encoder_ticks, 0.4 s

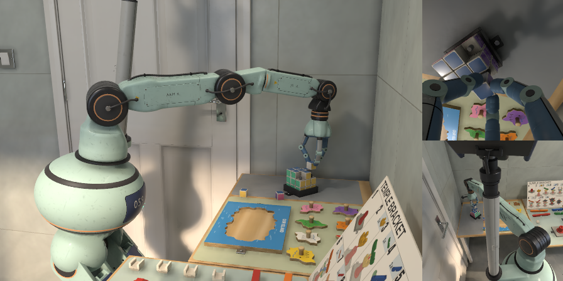R joints -31 72 22 -5 83 49, 574 354 837, -6 -4 -100, 95 -31 -5, 15, tips 0 -22 146, 4 3 146, -16 9 146. Torso joints 245. Base. Camera 577 -1148 1277, -24 94 -24, 97 24 -2
1699,2863,2295,1992,2993,2611,15,0,-22,146,4,3,146,-16,9,146,245,0,0,2048

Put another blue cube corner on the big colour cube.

1697,2839,2348,1985,2955,2607,0,0,-13,143,-1,0,143,-7,0,141,245,0,0,2048
